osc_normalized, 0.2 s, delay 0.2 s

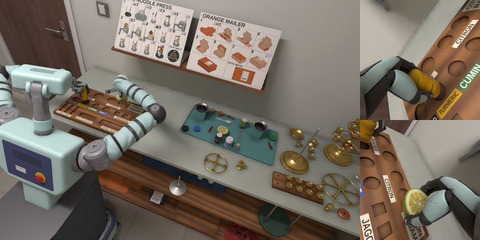R 605 -51 137, 0 0 -100, 87 50 0, 52, tips 13 7 105, 18 72 105, 4 71 105. L 578 203 88, 0 0 -100, -98 18 0, 32, tips 13 -16 104, 17 -61 105, 3 -61 106. Base. Camera -326 -670 1056, 69 18 -70, 34 -94 9

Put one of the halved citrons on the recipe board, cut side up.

[-0.001, -0.002, 0.001, 0.000, 0.000, 0.000, 0.08, 0.000, 0.000, 0.000, 0.000, 0.000, 0.000, 0.000, 0.000, 0.000, 0.013, 0.009, -0.108, 0.000, 0.000, 0.000, 0.56, 0.000, 0.000, 0.000, 0.000, 0.000, 0.000, 0.000, 0.000, 0.000, 0.000, 0.000, 0.000]
